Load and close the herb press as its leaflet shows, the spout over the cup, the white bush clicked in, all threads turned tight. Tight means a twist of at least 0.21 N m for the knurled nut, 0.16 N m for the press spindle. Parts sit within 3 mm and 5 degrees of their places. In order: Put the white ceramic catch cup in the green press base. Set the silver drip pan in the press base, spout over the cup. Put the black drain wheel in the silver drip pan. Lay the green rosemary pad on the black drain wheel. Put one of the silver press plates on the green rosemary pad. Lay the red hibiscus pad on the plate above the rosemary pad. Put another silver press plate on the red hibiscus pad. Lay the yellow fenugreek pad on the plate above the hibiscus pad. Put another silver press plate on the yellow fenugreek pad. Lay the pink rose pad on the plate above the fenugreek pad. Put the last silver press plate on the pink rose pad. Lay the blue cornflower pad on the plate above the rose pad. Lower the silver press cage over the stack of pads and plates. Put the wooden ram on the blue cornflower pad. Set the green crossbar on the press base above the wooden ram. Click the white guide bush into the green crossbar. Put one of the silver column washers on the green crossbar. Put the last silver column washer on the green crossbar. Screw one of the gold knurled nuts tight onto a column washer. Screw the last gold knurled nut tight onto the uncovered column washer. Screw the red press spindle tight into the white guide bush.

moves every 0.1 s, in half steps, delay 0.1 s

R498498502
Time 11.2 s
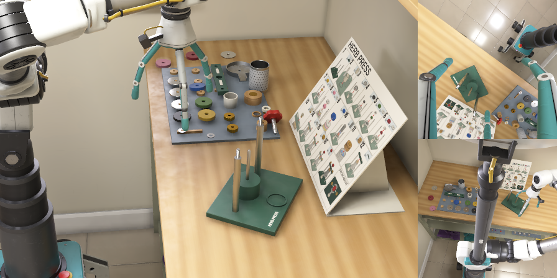C534 R488686567500600500479500598175t500404700i583548700m417548700e420619509

B501503499
B503512497
B507525494
B510537492
B513547490
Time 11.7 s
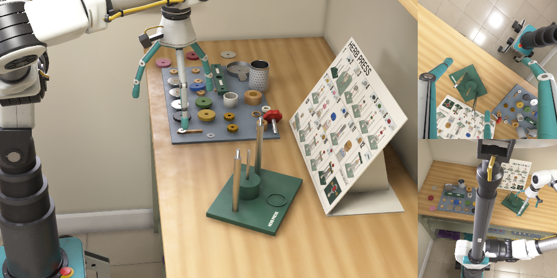C534 R488687571500600501480499598175t500404700i583548700m417548700e420619514

B515554488
B516558486
B517559486
R498498496 B517559486
B516556487
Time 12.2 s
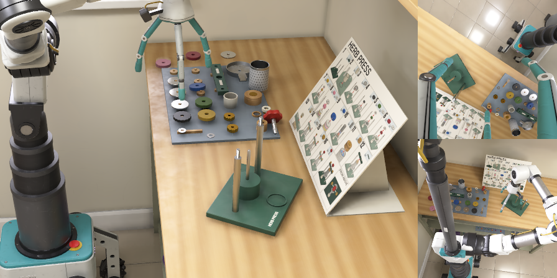C534 R487686600500600500485500599175t500404700i583548700m417548700e417618544

B515551488
B513544489
B510535492
B507524495
B503512497
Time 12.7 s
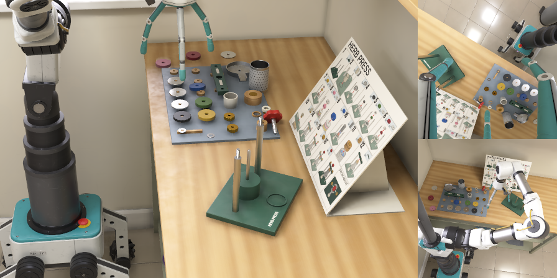C534 R488686621500600500489500599175t500404700i583548700m417548700e415620568

hold
hold
hold
hold
hold
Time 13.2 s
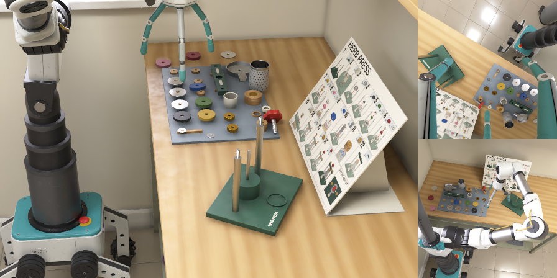C534 R488687620500600501489499599175t500404700i583548700m417548700e414620570

hold
hold
hold
hold
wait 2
R498498498
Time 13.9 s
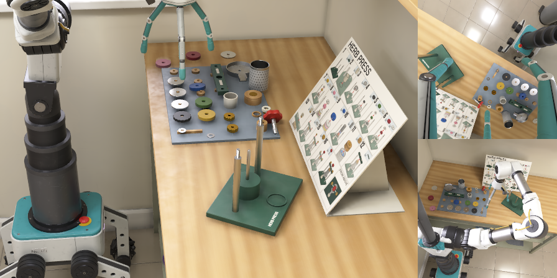C534 R488686622500600500489500599175t500404700i583548700m417548700e415619571

R498498492502502498500
R497498484504504496500
R497500474508506496500
R497502468510508496500
R500506462512508495500
